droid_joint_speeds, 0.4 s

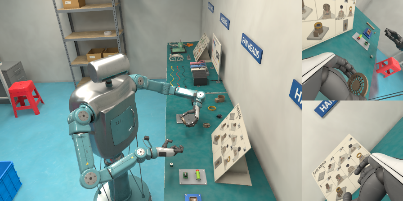R joints 44 33 -70 112 -23 -24 161, 477 54 180, 10 99 -5, 99 -10 -9, 31, tips 16 15 107, 16 78 107, 6 43 74. L joints 24 58 -14 75 117 -93 5, 385 350 117, -60 -74 -32, -78 43 45, 53, tips 14 -10 124, 23 -79 125, 7 -79 125. Torso joints 281. Base. Camera 952 -842 1045, -50 71 -50, 84 54 -7

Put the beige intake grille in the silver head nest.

[-0.12, -0.17, 0.08, -0.09, 0.03, 0.00, -0.19, 0.68, 0.000, 0.000, 0.000, 0.000, 0.000, 0.000, 0.000, 0.000, 0.000, 0.06, -0.20, -0.07, -0.09, 0.22, 0.04, 0.57, 0.60, -0.002, -0.003, 0.001, 0.000, -0.003, 0.000, 0.000, 0.000, 0.000, 0.000, 0.000, 0.000, 0.000]
